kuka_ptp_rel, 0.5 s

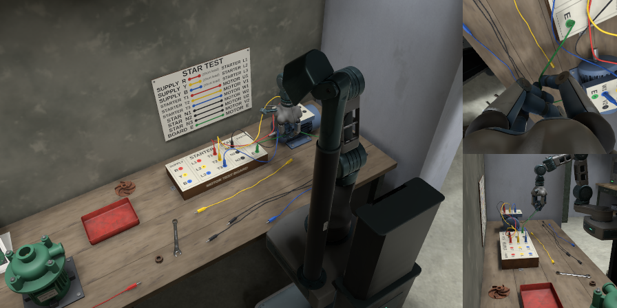R joints 51 -52 3 118 0 59 69, 478 -126 967, 0 0 -100, 36 -93 0, 0, tips 0 21 128, 10 0 157, 0 -19 96, -7 0 155. Torso joints 571. Base. Camera -532 624 2006, 67 -32 -67, -49 -87 -7

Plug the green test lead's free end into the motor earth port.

PTP_REL {A1 4.23, A2 -3.41, A3 -10.64, A4 9.89, A5 0.01, A6 0.77, A7 -0.83}
